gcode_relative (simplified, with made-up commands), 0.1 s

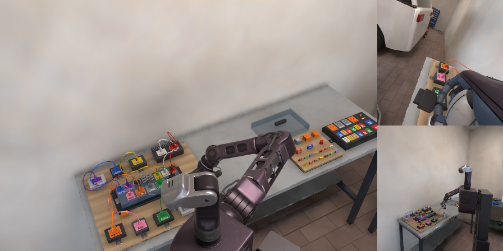R 341 -276 171, -17 22 -96, 67 74 5, 0, tips 14 31 91, 17 44 92, 6 38 53, -9 36 47, -19 35 42. Base. Camera -254 376 1311, 51 -56 -65, -77 -63 -6

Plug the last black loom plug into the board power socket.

G91 G1 X1.2 Y-5.6 Z0.4 A-2.3 B-3.4 C0.6 S0.0
